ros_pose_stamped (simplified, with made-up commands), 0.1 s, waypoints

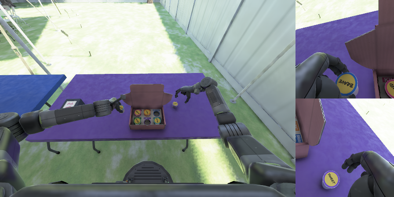R 572 -259 873, -11 13 -99, 72 70 1, 67, tips 15 6 124, 24 88 126, 6 88 125, -10 40 66, -21 39 60. L 463 188 900, 14 -28 -95, -90 -44 0, 38, tips 15 -20 124, 24 -73 125, 6 -73 125, -11 -43 56, -22 -42 51. Base. Head 0 49. Camera 72 1 1452, 66 0 -75, 0 -100 0
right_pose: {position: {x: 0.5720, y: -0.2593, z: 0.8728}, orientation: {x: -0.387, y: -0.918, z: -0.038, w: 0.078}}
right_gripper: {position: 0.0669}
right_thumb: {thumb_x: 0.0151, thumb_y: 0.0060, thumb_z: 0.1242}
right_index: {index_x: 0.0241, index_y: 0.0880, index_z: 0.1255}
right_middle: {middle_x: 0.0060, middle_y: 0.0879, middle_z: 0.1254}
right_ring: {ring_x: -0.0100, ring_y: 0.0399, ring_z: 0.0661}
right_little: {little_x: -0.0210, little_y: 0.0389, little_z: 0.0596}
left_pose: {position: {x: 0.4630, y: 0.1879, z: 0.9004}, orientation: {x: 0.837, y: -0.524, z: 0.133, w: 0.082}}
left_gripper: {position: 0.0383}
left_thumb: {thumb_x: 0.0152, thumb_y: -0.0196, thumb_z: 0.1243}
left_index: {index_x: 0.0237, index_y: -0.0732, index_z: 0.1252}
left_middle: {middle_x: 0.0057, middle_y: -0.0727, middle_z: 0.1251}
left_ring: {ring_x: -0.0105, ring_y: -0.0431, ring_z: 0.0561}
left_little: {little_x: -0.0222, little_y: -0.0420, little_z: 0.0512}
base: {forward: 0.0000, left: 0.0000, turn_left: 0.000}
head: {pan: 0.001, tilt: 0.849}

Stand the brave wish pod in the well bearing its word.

right_pose: {position: {x: 0.5815, y: -0.2311, z: 0.8579}, orientation: {x: -0.464, y: -0.880, z: -0.048, w: 0.094}}
right_gripper: {position: 0.0668}
right_thumb: {thumb_x: 0.0152, thumb_y: 0.0062, thumb_z: 0.1242}
right_index: {index_x: 0.0240, index_y: 0.0882, index_z: 0.1255}
right_middle: {middle_x: 0.0060, middle_y: 0.0881, middle_z: 0.1254}
right_ring: {ring_x: -0.0100, ring_y: 0.0398, ring_z: 0.0660}
right_little: {little_x: -0.0206, little_y: 0.0390, little_z: 0.0597}
left_pose: {position: {x: 0.4517, y: 0.1109, z: 0.9020}, orientation: {x: 0.861, y: -0.484, z: 0.137, w: 0.075}}
left_gripper: {position: 0.0239}
left_thumb: {thumb_x: 0.0162, thumb_y: -0.0277, thumb_z: 0.1233}
left_index: {index_x: 0.0236, index_y: -0.0678, index_z: 0.1246}
left_middle: {middle_x: 0.0065, middle_y: -0.0694, middle_z: 0.1237}
left_ring: {ring_x: -0.0108, ring_y: -0.0434, ring_z: 0.0560}
left_little: {little_x: -0.0215, little_y: -0.0412, little_z: 0.0518}
base: {forward: 0.0000, left: -0.0005, turn_left: 0.001}
